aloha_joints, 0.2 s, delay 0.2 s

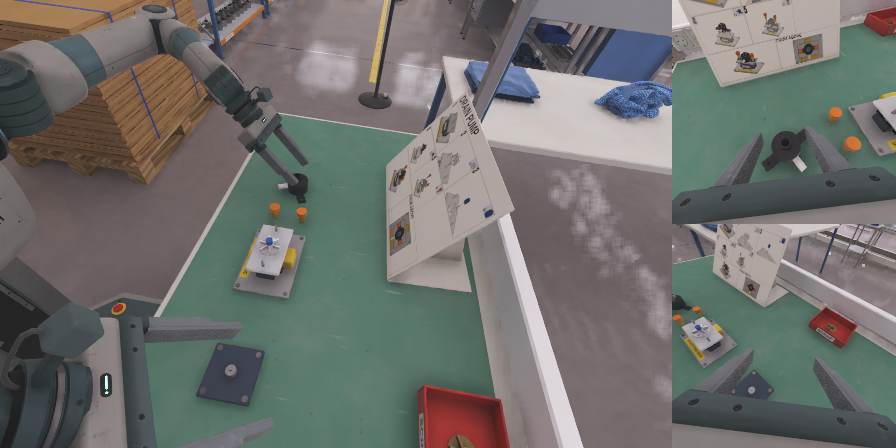R joints 83 45 -66 127 -114 76 45, 619 -99 187, 57 42 -71, 59 -81 0, 110. L joints 79 88 -84 132 -124 55 49, 555 438 67, 67 -7 -74, -11 -99 0, 78. Torso joints 570. Base. Camera 714 -188 590, -4 66 -75, 98 16 8
[1.383, 1.540, -1.465, 2.310, -2.164, 0.961, 0.851, 0.61, 1.452, 0.777, -1.146, 2.215, -1.989, 1.329, 0.782, 0.86, 0.570, 0.000, 0.000, 0.000]

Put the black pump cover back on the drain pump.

[1.330, 1.531, -1.496, 2.307, -2.256, 0.920, 0.911, 0.61, 1.452, 0.777, -1.146, 2.215, -1.989, 1.329, 0.782, 0.86, 0.570, 0.000, 0.000, 0.000]
